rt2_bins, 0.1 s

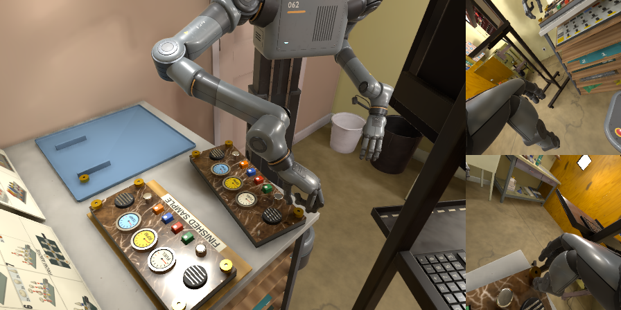R 562 -178 957, 0 0 -100, 56 83 0, 34, tips 16 21 123, 26 72 125, 6 72 124, -13 40 67. L 252 250 842, 0 0 -100, -87 50 0, 80, tips 17 2 123, 28 -94 124, 6 -95 125, -17 -96 121. Base. Camera 1065 -492 1533, -77 20 -60, 24 97 1

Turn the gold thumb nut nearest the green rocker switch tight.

0 128 127 128 128 128 128 165 128 128 128 128 128 128 128 128 128 128 128 128 128 128 128 128 128 128 42 128 128 128 128 128 128 128 128 128 128 128 128 128 128 128
